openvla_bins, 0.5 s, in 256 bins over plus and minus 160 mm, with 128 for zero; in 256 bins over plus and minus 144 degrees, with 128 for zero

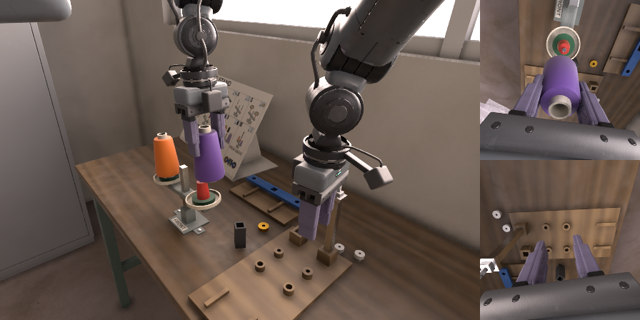R 127 108 530, -1 89 46, -65 35 -68, 40. L -68 -29 636, 6 92 39, 77 -29 57, 50. Base. Camera 528, 1 -89 -46

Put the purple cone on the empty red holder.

128 128 128 128 128 128 109 110 118 148 128 128 128 109 128 128 128
